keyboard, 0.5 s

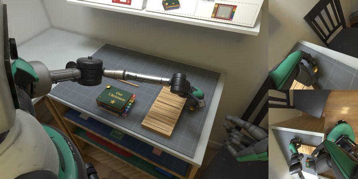R 239 430 279, -43 13 90, 9 99 -10, 6, tips 15 32 124, 15 63 126, 7 44 74, -10 40 66, -21 39 60. L 228 644 507, -1 100 0, -84 0 -55, 31, tips 15 -24 124, 23 -70 125, 7 -70 125, -10 -40 66, -22 -39 60. Base. Camera 667, -4 71 70, 100 6 0

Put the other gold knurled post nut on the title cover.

L> a1 f4 x13 thumb 0 -5 0 index 0 6 0 middle 0 6 1
